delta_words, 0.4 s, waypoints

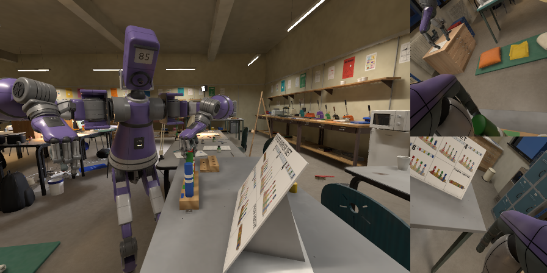R -356 146 455, 0 100 0, 85 0 -53, 24, tips 16 19 125, 15 74 126, 6 43 74, -10 41 66. L -69 186 730, 1 100 3, 78 -2 63, 15, tips 15 -25 124, 15 -64 125, 7 -45 62, -10 -43 55. Base. Camera 1181, 0 15 99, 100 1 0

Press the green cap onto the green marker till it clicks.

R right 0 close 1t500500500i500500500m500500500r500500500 L down 13 away 1 cw 9 close 15t501483495i502518494m500500500r500500500 B500500500
